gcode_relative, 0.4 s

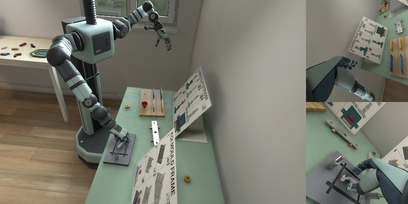R 584 -317 47, -1 1 -100, 93 36 0, 34, tips 13 16 104, 20 62 105, 5 63 105, -9 34 55. L 400 298 330, 0 0 -100, -100 0 0, 81, tips 13 10 103, 18 -89 104, 3 -89 105, -11 -90 102. Base. Camera 1057 -772 792, -44 67 -60, 81 58 6

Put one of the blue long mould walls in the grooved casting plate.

T1 G91 G1 X0.2 Y0.6 Z8.0
